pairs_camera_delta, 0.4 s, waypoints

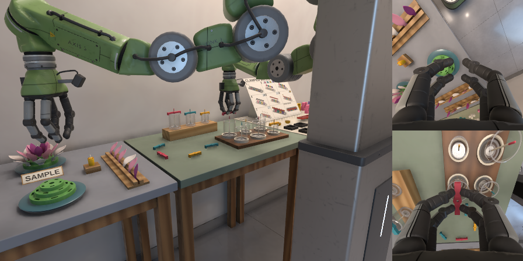R 156 -93 1126, 3 97 26, 52 20 -83, 7, tips 18 -11 146, 18 12 147, -18 11 146, -18 -13 146. L -331 11 559, 4 97 25, -5 25 -97, 16, tips 18 16 146, 18 -16 146, -18 -16 146, -18 16 146. Base. Camera 1149, -4 -97 -26

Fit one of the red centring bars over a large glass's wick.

R: position x=+0 y=+2 z=-1 rotation rx=+0.1 ry=+0.1 rz=+0.2 grip=-7 thumb thumb_x=+0 thumb_y=+10 thumb_z=-4 index index_x=+0 index_y=-15 index_z=-7 middle middle_x=+0 middle_y=-14 middle_z=-6 ring ring_x=+0 ring_y=+13 ring_z=-5 | L: position x=+0 y=+0 z=+0 rotation rx=+0.1 ry=+0.0 rz=+0.0 grip=+1 index index_x=+0 index_y=-1 index_z=+0 middle middle_x=+0 middle_y=-1 middle_z=+0 ring ring_x=+0 ring_y=+1 ring_z=+0 | base forward=+0 left=+0 turn_left=+0.0
